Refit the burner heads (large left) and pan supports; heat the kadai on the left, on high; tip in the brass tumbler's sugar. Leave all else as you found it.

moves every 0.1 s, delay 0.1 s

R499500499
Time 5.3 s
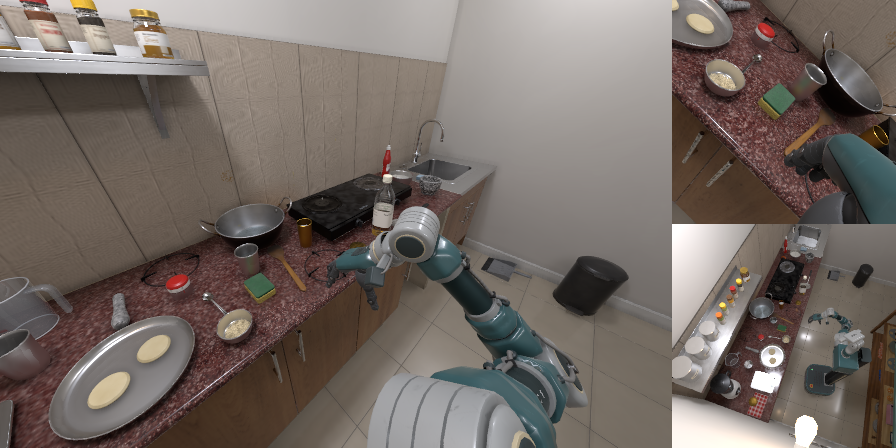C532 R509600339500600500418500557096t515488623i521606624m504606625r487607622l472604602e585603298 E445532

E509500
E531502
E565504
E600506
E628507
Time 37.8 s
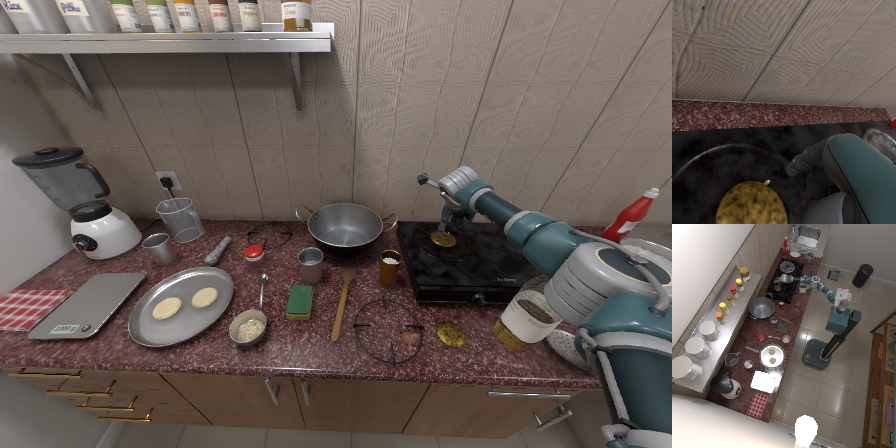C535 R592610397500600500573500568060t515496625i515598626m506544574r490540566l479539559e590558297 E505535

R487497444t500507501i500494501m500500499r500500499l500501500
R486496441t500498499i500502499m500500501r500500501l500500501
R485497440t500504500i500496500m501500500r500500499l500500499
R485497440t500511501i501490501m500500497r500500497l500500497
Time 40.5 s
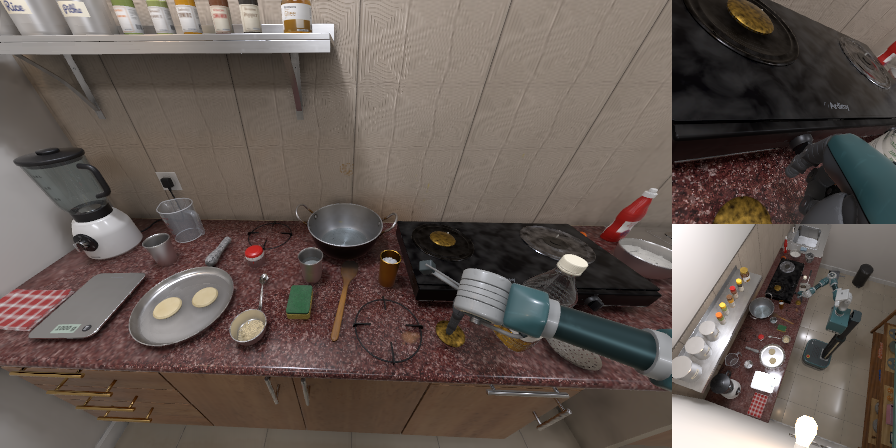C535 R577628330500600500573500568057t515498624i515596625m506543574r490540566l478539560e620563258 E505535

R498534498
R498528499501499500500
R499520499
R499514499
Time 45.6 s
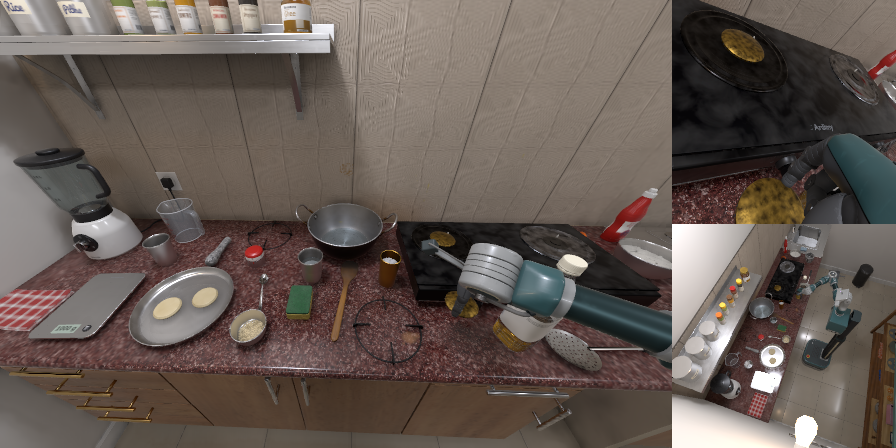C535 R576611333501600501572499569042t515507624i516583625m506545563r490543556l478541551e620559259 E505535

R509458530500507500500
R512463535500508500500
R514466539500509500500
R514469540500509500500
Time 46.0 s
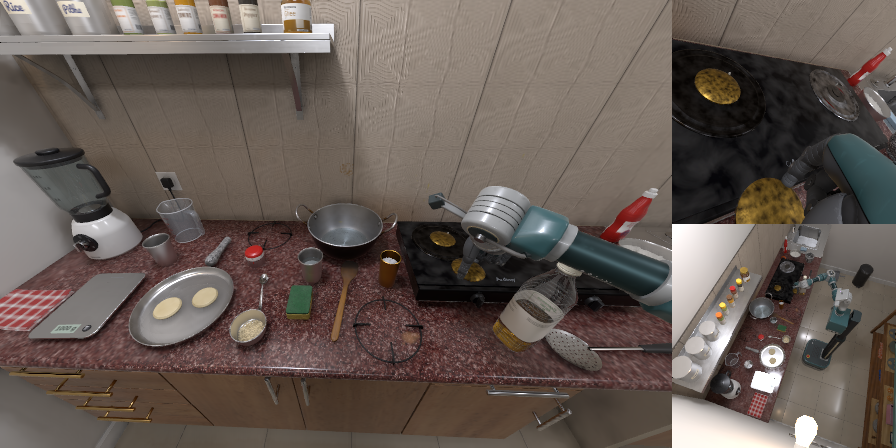C535 R580595346500600500579500562042t515507624i516583625m506545563r490543556l478541551e616554266 E505535

R513471539500509500500
R512474535501508500500
R510479527501506500500
R507485518501504500500
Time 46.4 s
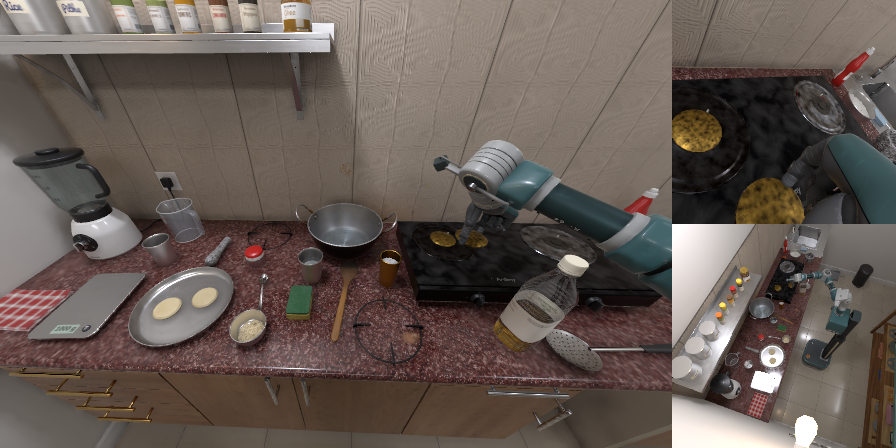C535 R586584361500600499585500552042t515507624i516583625m506545563r490543556l478541551e609549276 E505535

R503492509
hold
hold
Rt503521498i501480497
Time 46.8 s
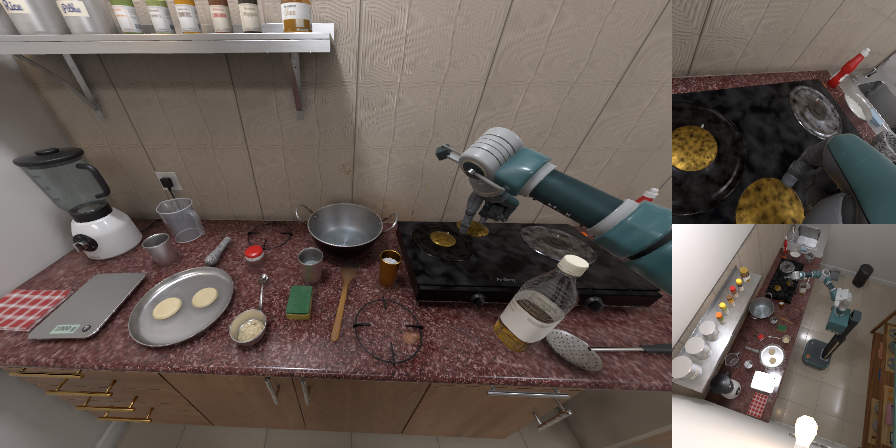C535 R588582365500600500587500550042t515507624i516583625m506545563r490543556l478541551e607548280 E505535

hold
B500499501
B500494504
B500486508
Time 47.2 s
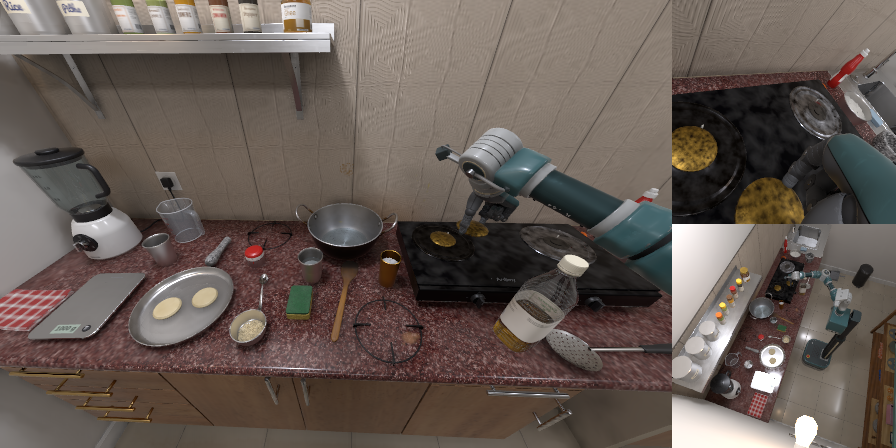C535 R588582365500600500587500550042t517507624i515583625m506545563r490543556l478541551e607548280 E505535

Rt500521498 B499476513
B499469517
B499462521
B499457525
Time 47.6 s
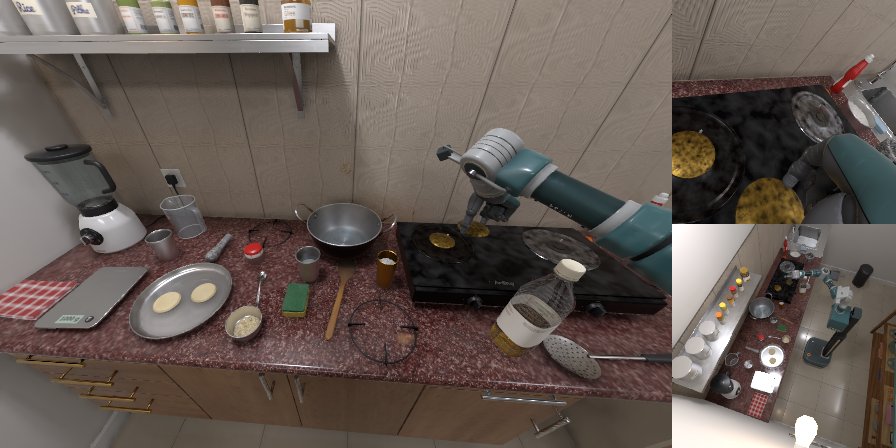C535 R588582365500600500587500550042t517507624i515583625m506545563r490543556l478541551e607548280 E505535

B499453528
B499450529
B500448530
Rt499521498 B500446530
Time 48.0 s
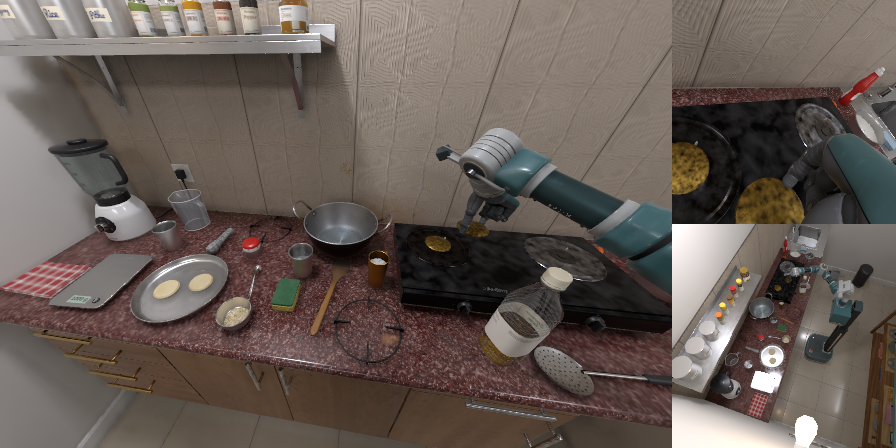C535 R588582365500600500587500550042t517507624i515583625m506545563r490543556l478541551e605548279 E505535

B500447531
B499448530
B499451528
B499455526
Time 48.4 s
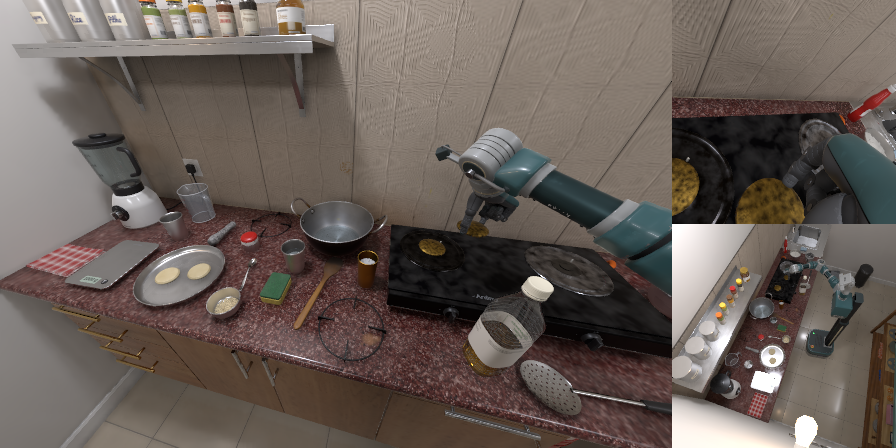C535 R587582365500600500587500550042t515507624i515583625m506545563r490543556l478541551e605548279 E505535

B499461523
B499467520
B500473515
B500480511
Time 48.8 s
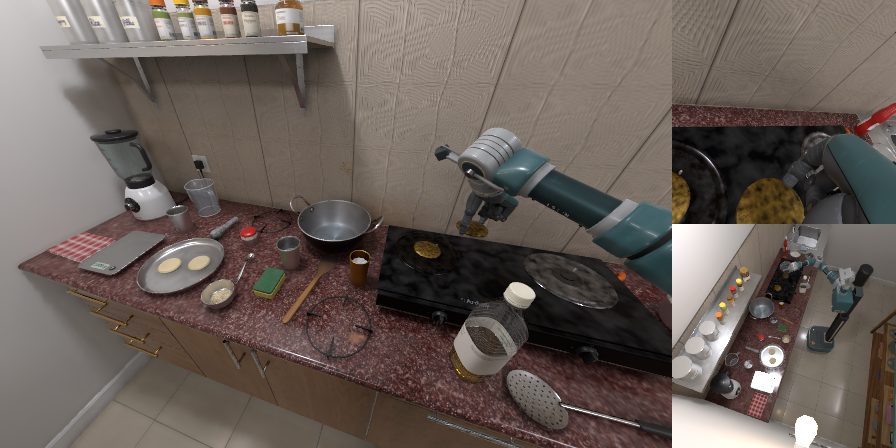C535 R587582365500600500587500550042t515507624i515583625m506545563r490543556l478541551e605548280 E505535

B500489506
hold
hold
hold
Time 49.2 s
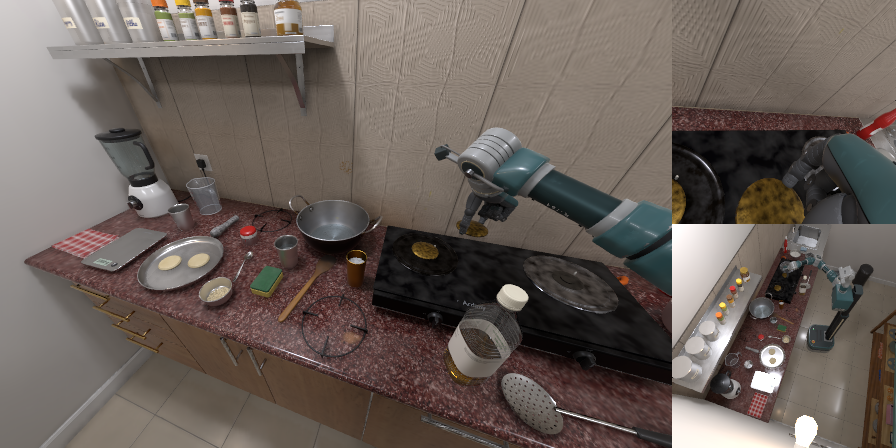C535 R587582365500600500587500550042t515507624i515583625m506545563r490543556l478541551e606548280 E505535

hold
hold
hold
hold
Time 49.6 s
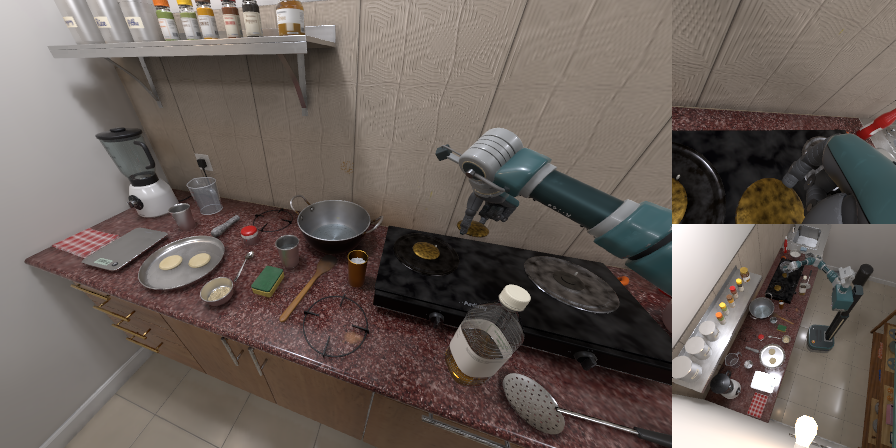C535 R588582365500600500587500550042t515507624i515583625m506545563r490543556l478541551e607548280 E505535

hold
hold
E486500
E458500
E427500
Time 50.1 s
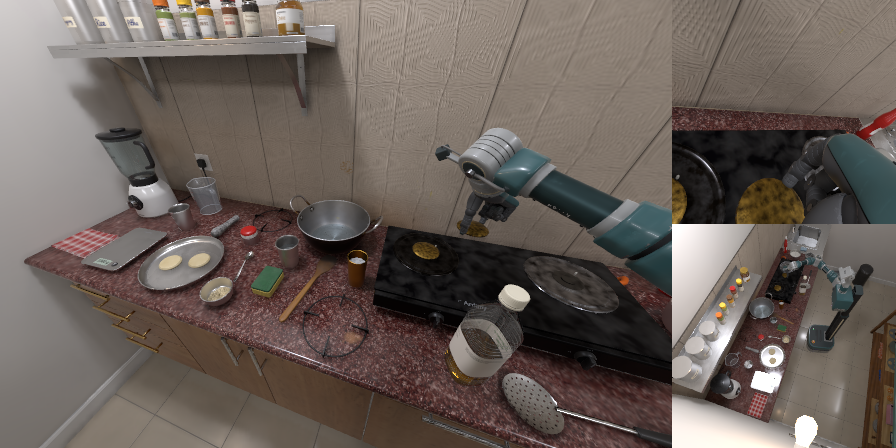C535 R587582365500600500586500550042t515507624i515583625m506545563r490543556l478541551e606548281 E505535

E407500
E409500
E433500
hold
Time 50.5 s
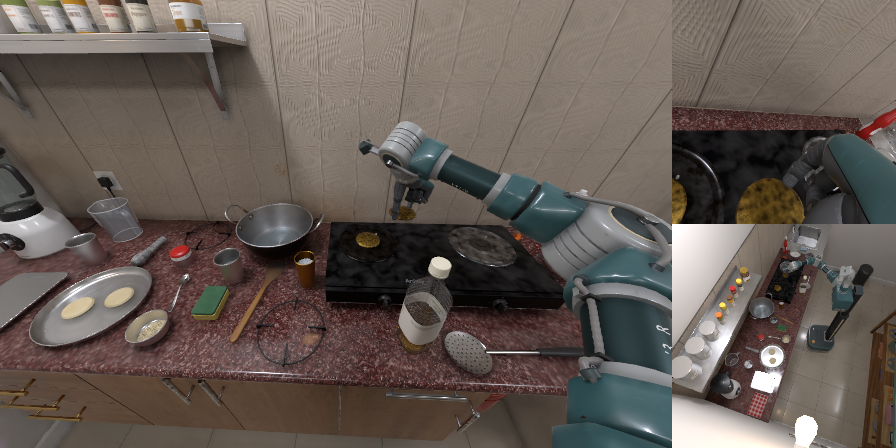C535 R540582385500600500566500575042t515507624i515583625m506545563r490543556l478541551e585548311 E487535

hold
hold
hold
hold
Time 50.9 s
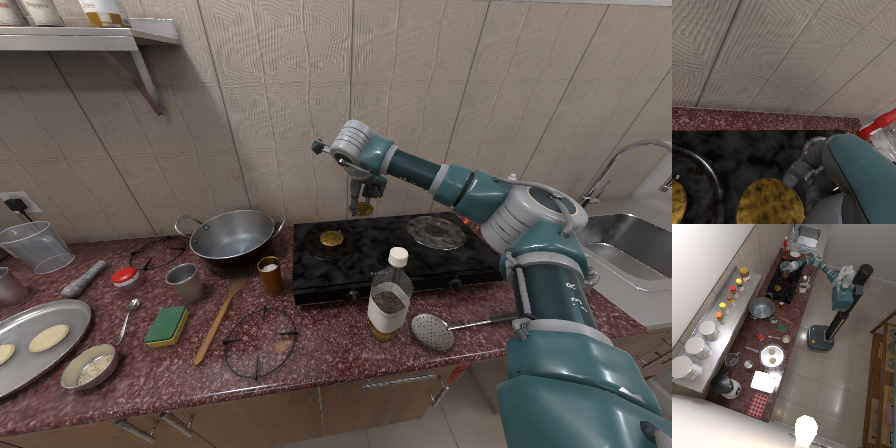C535 R520582389500600500556500583042t515507624i515583625m506545563r490543556l478541551e574548321 E479535

hold
R514504501
R530510503500501500500
R547515505
R553517506500501500500
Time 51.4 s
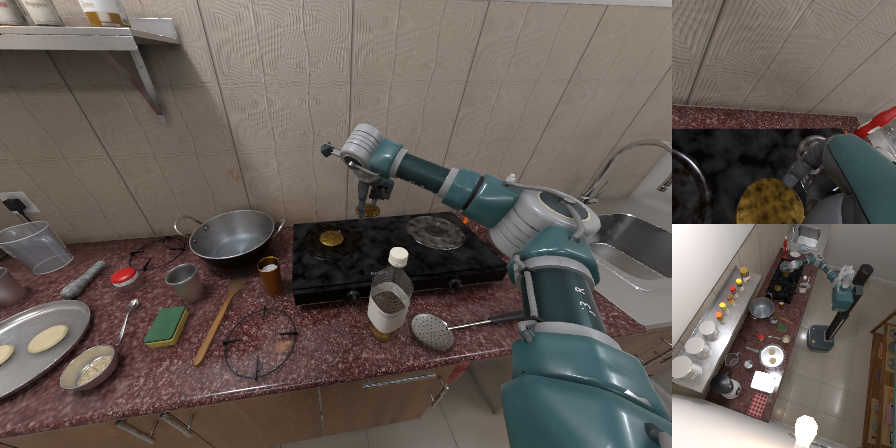C535 R527585390500600500557500582042t515507624i515583625m506545563r490543556l478541551e578549320 E479535

R556519507501501500500
R556519507501501500500
R556519506501501500500
R556518506500502500500
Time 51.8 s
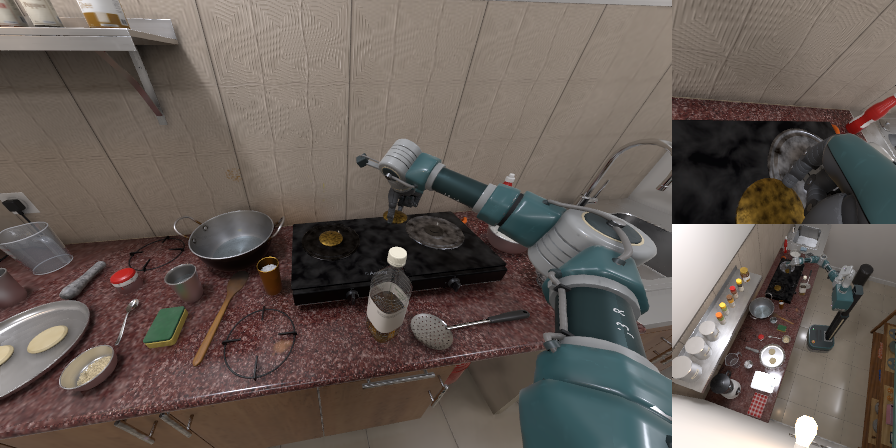C535 R550592393500600500558500582042t515507624i515583625m506545563r490543556l478541551e590553312 E479535

R557518507
R556518507501501499500
R556519507501501499500
R556518506501502500500
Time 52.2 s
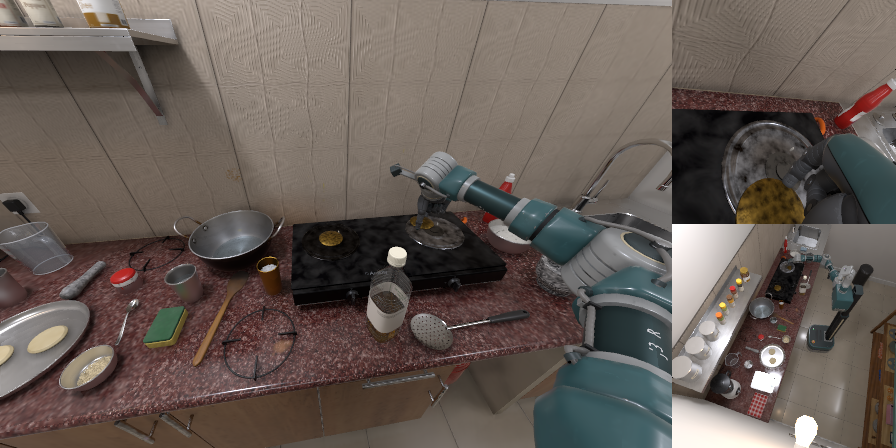C535 R575602397500600500559500581042t515507624i515583625m506545563r490543556l478541551e600557302 E479535

R555517507
R551516506
R540513504501501499500
R527509502
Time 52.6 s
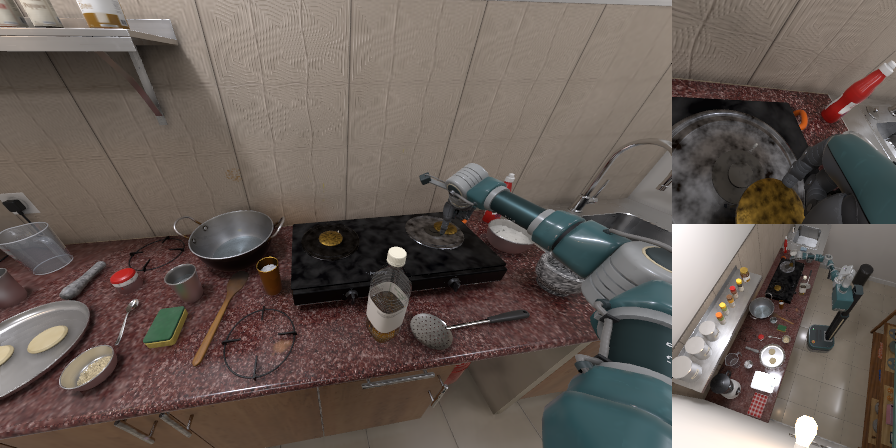C535 R595609399500600500560500580042t515507624i515583625m506545563r490543556l478541551e604559298 E479535

R513503501
hold
hold
hold
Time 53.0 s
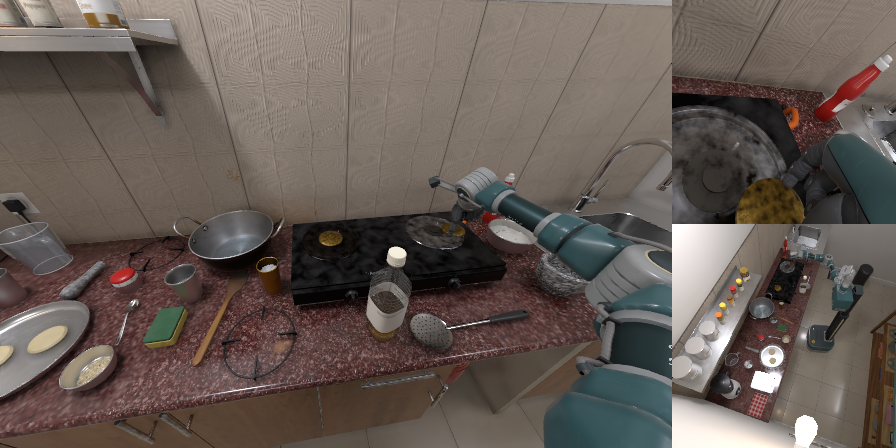C535 R599610400500600500561500580042t515507624i515583625m506545563r490543556l478541551e604559298 E479535

R499499498
hold
R499499497
hold
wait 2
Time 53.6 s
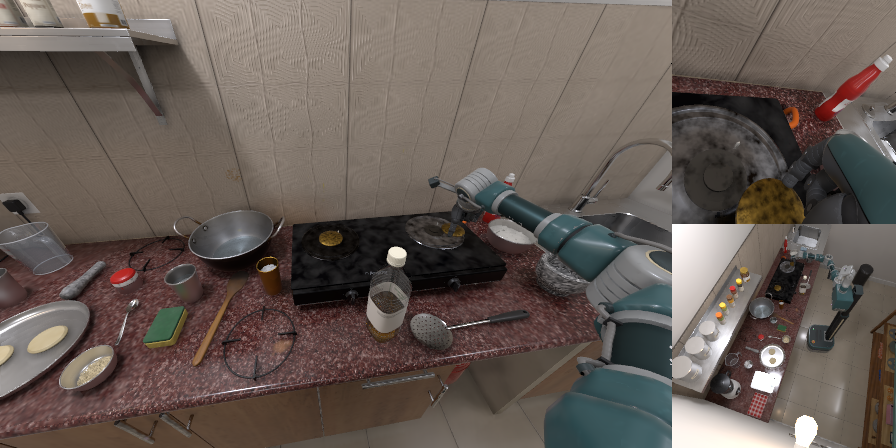C535 R599610400500600500561500580042t515507624i515583625m506545563r490543556l478541551e604559297 E479535

R493502511
R485506524e478500526
R477511534e468501535
R477513534499500499500
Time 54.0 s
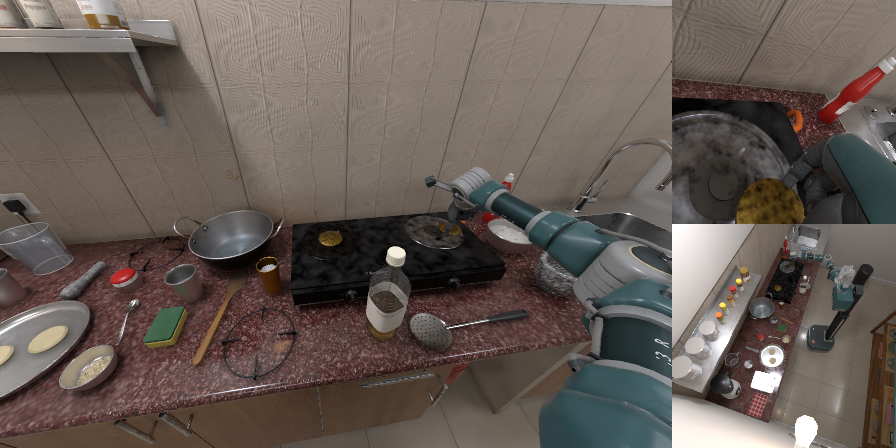C535 R596612405500600500561500580042t515507624i515583625m506545563r490543556l478541551e600560302 E479535

R485515522498500497500
R493515509497500495500
R499513500
R499510498
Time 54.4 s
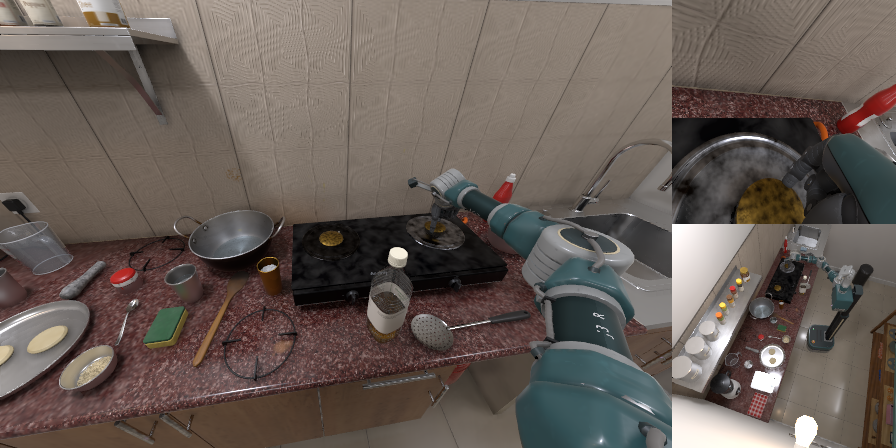C535 R591618414503600497560500580042t515507624i515583625m506545563r490543556l478541551e590561312 E479535

R500506498
hold
hold
R501503497
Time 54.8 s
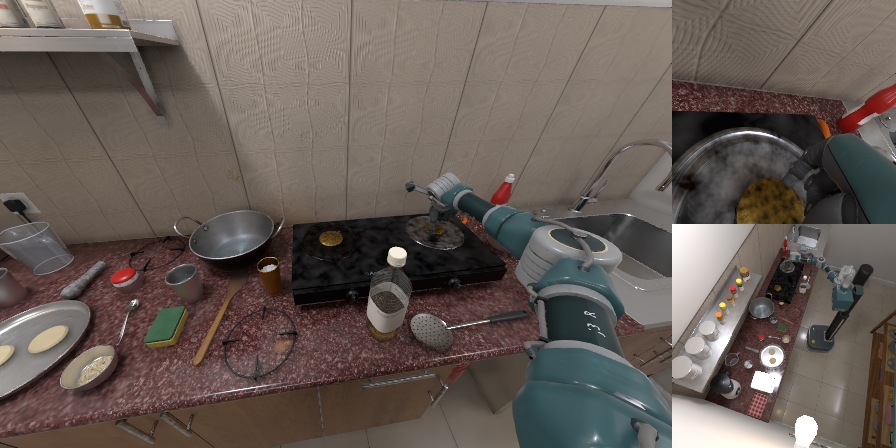C535 R591620415504600497561500580042t515507624i515583625m506545563r490543556l478541551e589562314 E479535

R502503496
R503503495
R504503494501500501500
R505502494502500502500
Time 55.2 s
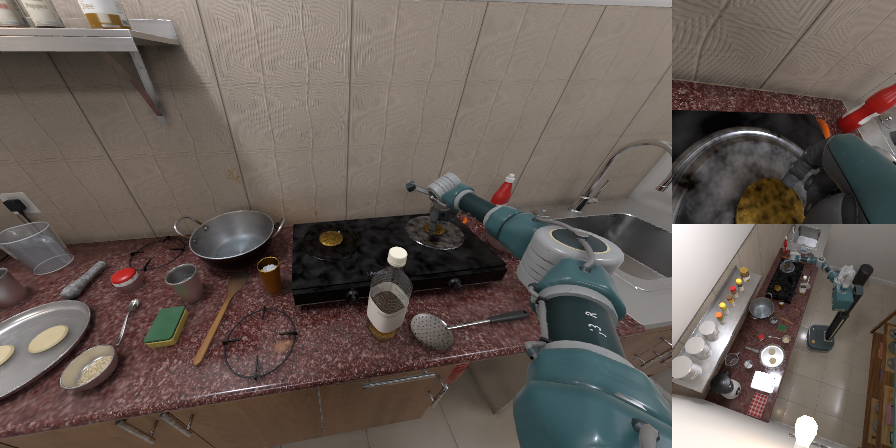C535 R592620414504600497561500580042t515507624i515583625m506545563r490543556l478541551e590562312 E479535

R504500494502500503500
R503501496502501502500
R502501497502501502500
R500501498501500501500
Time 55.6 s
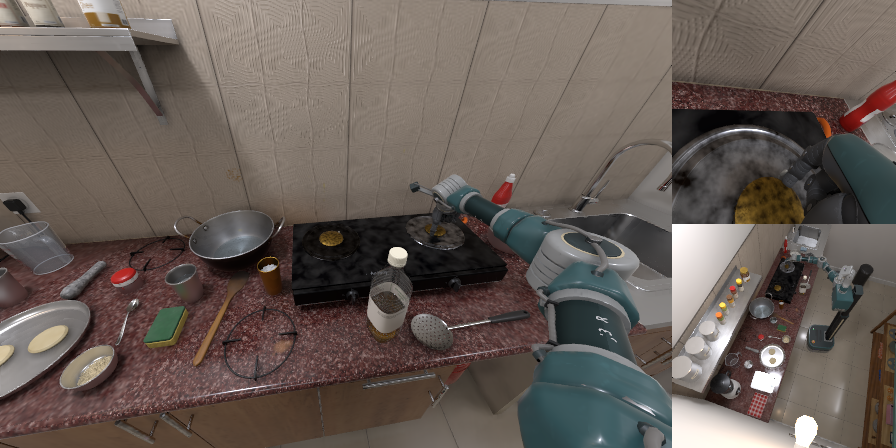C535 R592620413501600499561500580042t516507624i515583625m506545563r490543556l478541551e592562310 E479535

hold
R499501498
R500501498
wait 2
Rt499511500i501490500
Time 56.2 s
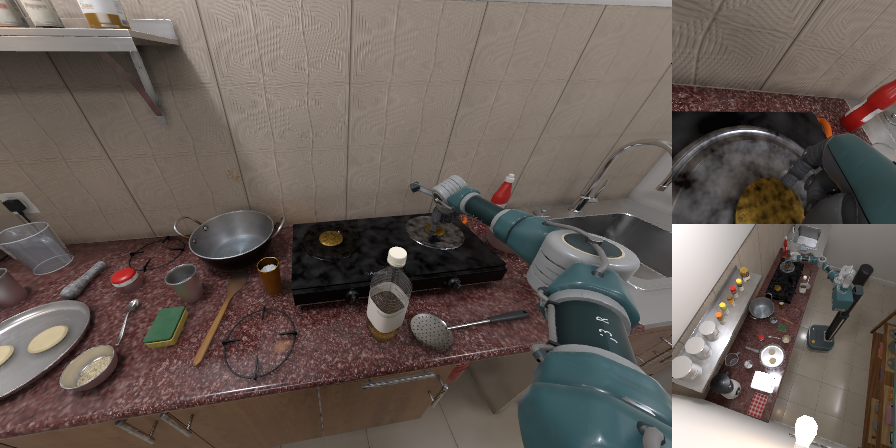C535 R592620414500600500560500580043t516506624i515583625m506545563r490543556l478541551e592562311 E479535

Rt501500500i500500501
Rt500499500i500501500
Rt500499500i500501500
R500501498t500499500i500502499
Rt500498500i500502500
Rt499493500i500510500m500499504r500499504l500499502
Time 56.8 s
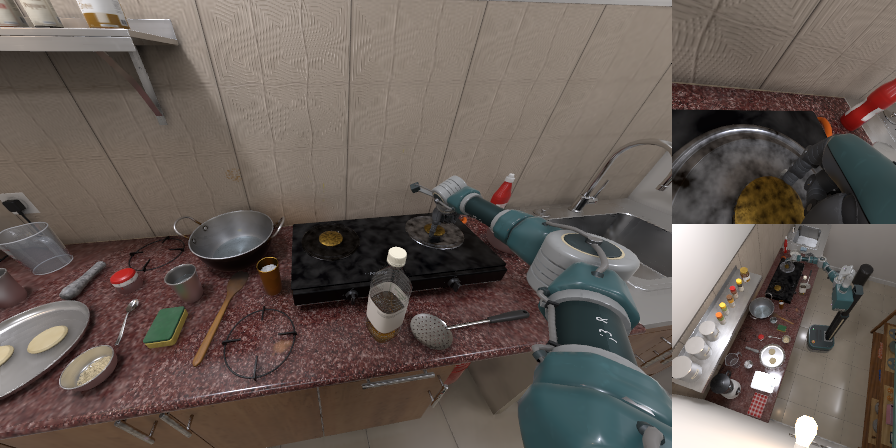C535 R592621413500600500561500580047t516503624i515586625m506545563r490543556l478541551e592562310 E479535

Rt499491500m500499507l501498505
Rt498492500i500506500m500499507r501497504l500499504
Rt499498500i500501500m500500506r500499505
R499491498t500501500m500500504r500499505l500500502
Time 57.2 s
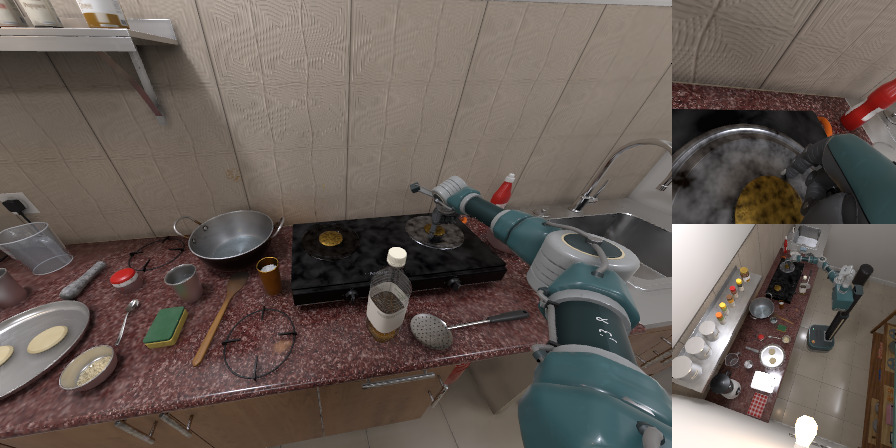C535 R592621413500600500561500580060t515494624i515595625m506543570r490540561l478540555e592562310 E479535

R499479498t500502500m500500503r500500504
R499471498t500502500l501500502
R499471498t500503500r500500501
R499480498l500500502
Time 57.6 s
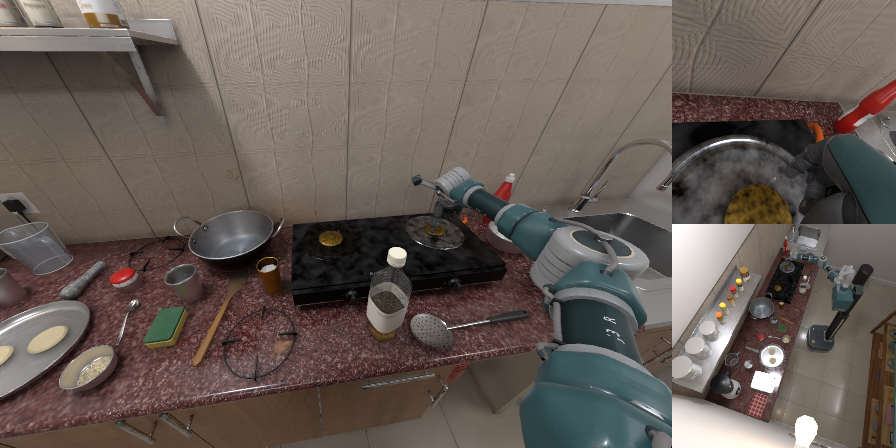C535 R592613413500600500561500580057t515497624i515595625m506543574r490540565l478540558e592560310 E479535

R499490498
hold
Rl501499501
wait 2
Rt500499500i501501500m500500504r500500501
Rt500495500i503505500m499503520r500499514l500499504
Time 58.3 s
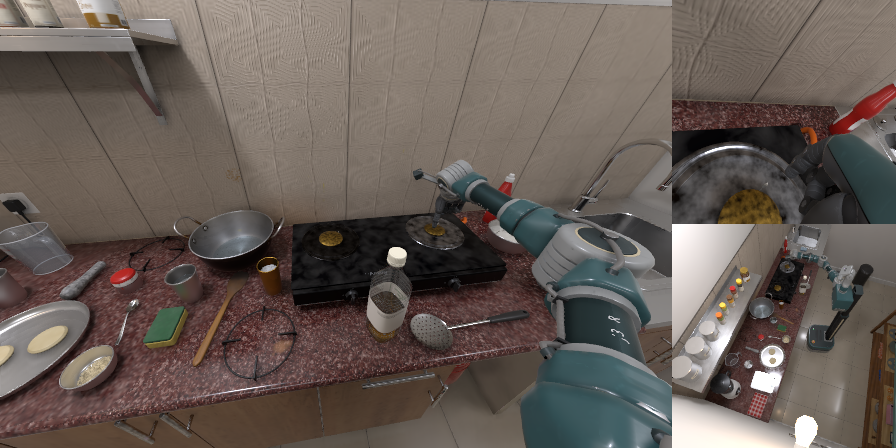C535 R592610413500600500561500580055t515499624i515595625m506543574r490540566l479539560e592559310 E479535

Rt500492500i505509500m498524542r498511539l501500525
Rt500491499i505509499m498555544r495545553l497523545
Rm499552527r496566537l491558538
Rm500536508r499548514l492562515
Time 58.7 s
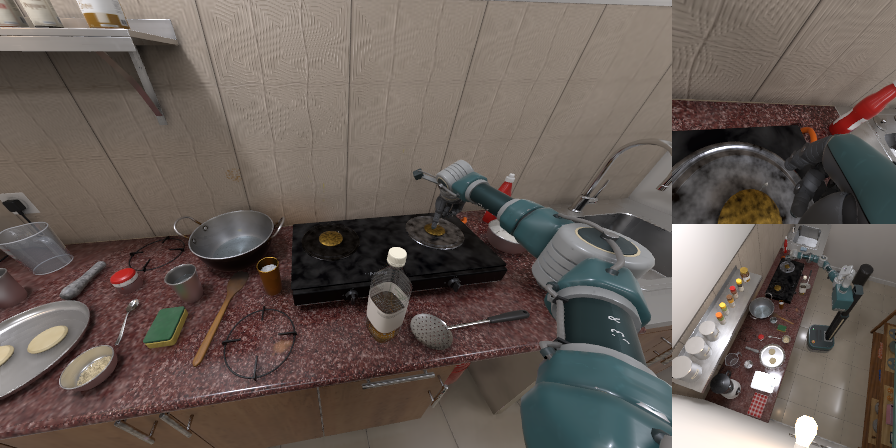C535 R592610413500600500561500580080t515491624i520604625m504567618r488552608l479540589e592559310 E479535

Rm500516500r502525499l496536498
Rr502509499l501513495
R498496498t500502500i500494501m500498499r501499499l501494503
R493486496t500507501i500488501m500490499r500490500l501494503
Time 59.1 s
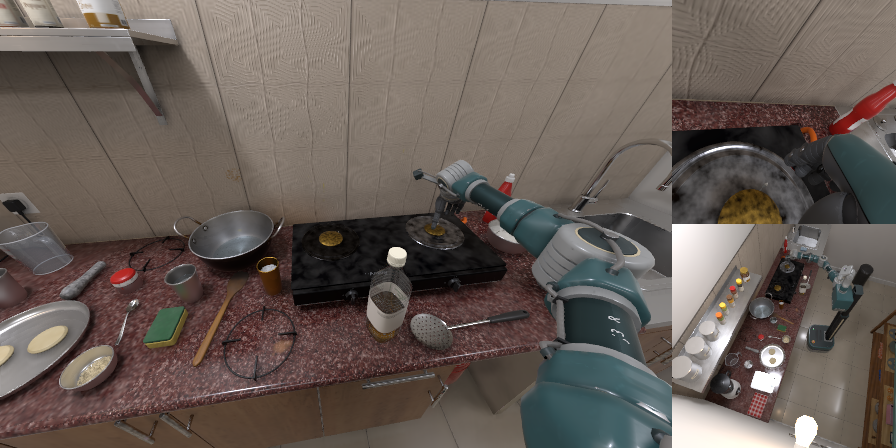C535 R592610413500600500561500580096t515488623i521606624m504605625r488605622l472601604e592559310 E479535

R485473493500501500500t500512501i500485501m500488500r500489500l500492504
R473463490t500515501i500488500m500487500r500489500l500491502
R464461487500502500500t500513500i500488500m500487500r500489500l500489501
R455467484499503501500t500512500i500488500m500488500r500489500l500488500
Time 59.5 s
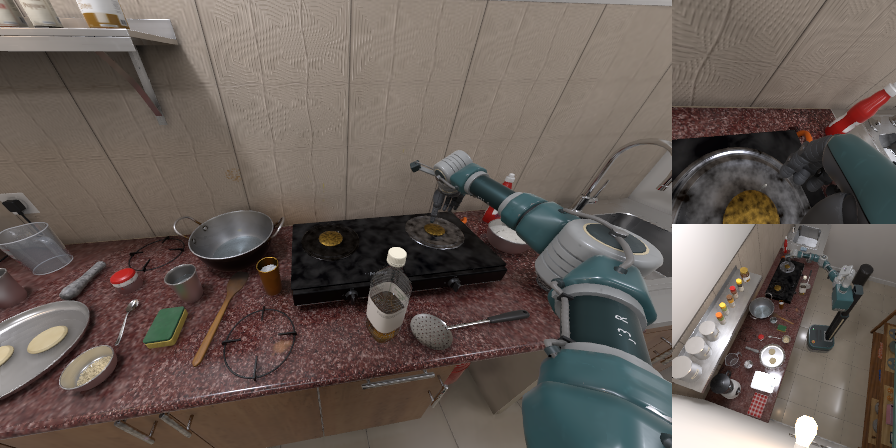C535 R587601411500600500561500579075t515501624i521590625m504592625r488593622l472590609e593556309 E479535

R450476482497505502500t500511500i500488500m500488500r500488500l500488500
R447486481497506503500t500511500i500488500m500488500r500488500l500487500
R445492480497506503500t500510500i500488500m500488500r500488500l500494500
R445495480497505503500t500510500i500495500m500489500r500488500l500495500
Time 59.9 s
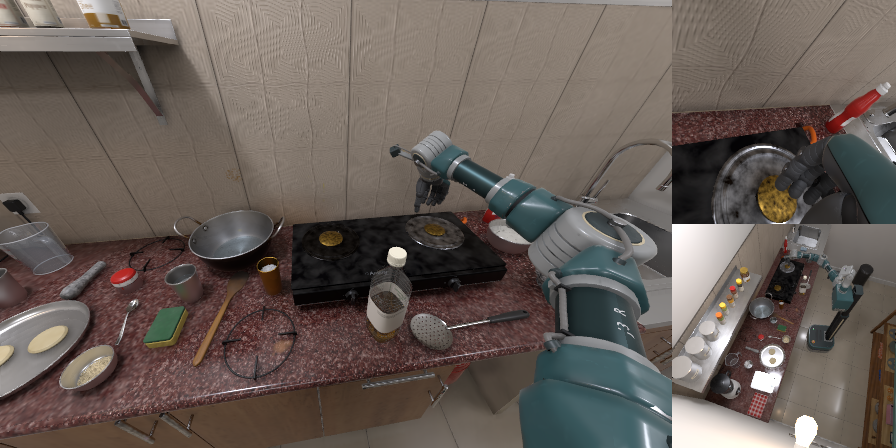C535 R568591405498600499566503575045t515515625i521574625m504576625r488577622l472573609e590553312 E479535

R444496480497505502500t500510500i500495500m500495500r500494500e480494513
R445497480497505502500t500500499m499500500r500496500
R445498478497505503500t501505499i500493499m500498500
R446498477497506503500t500501500i500499500m501500500
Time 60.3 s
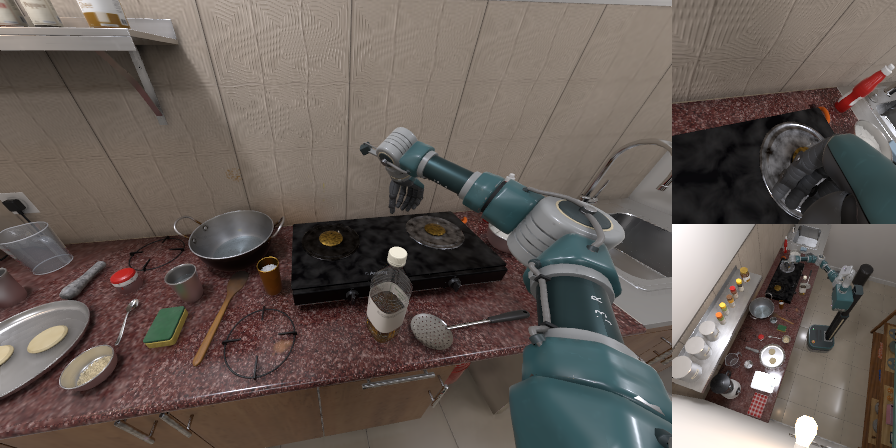C535 R546589398495600496572506569026t515526624i521566626m504567625r488567622l472568609e582551317 E479535

R447499475497506503500t501508499i500497499m500498499
R448501472496506503500t500500501i500502500m500499500
R450502469496505502500t500502500i500499500e476494510
R451504466497506501500t499499501i500502501e476485508
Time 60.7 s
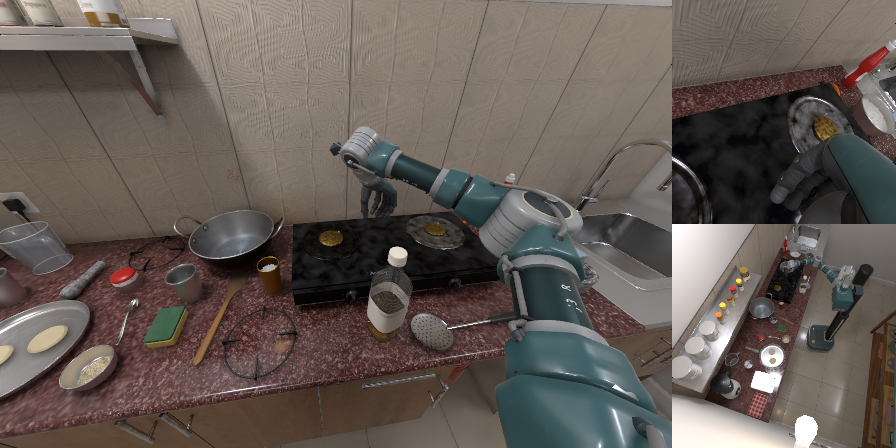C535 R524589389490599493577512563020t516530624i521563625m504566625r488566622l472568609e573550322 E479535

R452504464499507500500e473477507
R454505462499508499500t500499500e472474505
R456506460499508498500e469474504
R458508458498508498500e467472502
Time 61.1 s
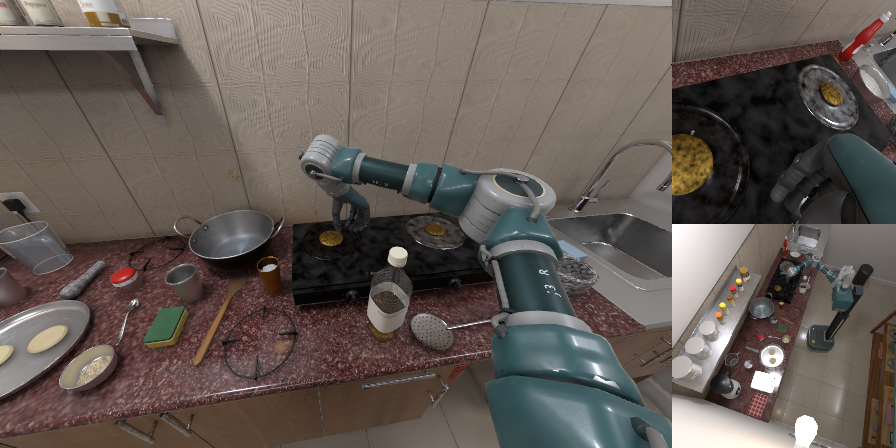C535 R505591375490599492582513555021t515529625i521565626m504565625r488566622l472568609e563542325 E479535

R460509457498507498500e464472500
R461509456498507499500e462470497
R462510455499508499500e460475496
R462510455499508498500e457479495
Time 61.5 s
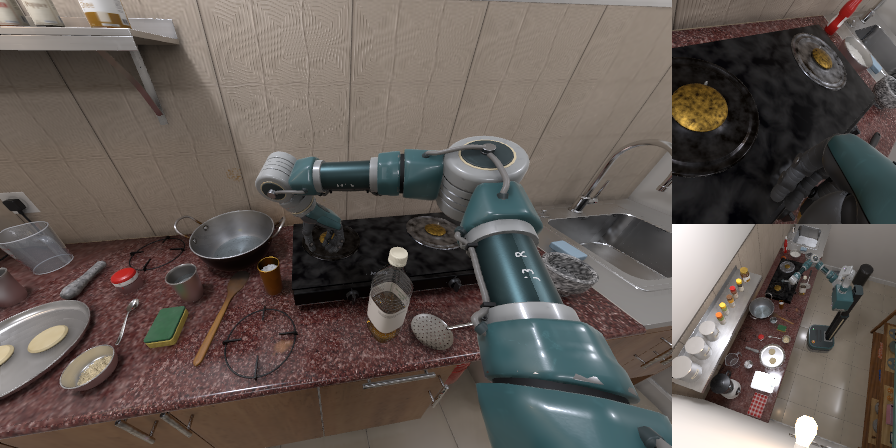C535 R490595359492599492588511546022t515528624i521565626m504565625r488566622l472568609e549531325 E479535

R462510455498508498500e457488496
R462510455498507498500e458497497
R463512455499507498500e459504498
R465516455499508498500e459509498
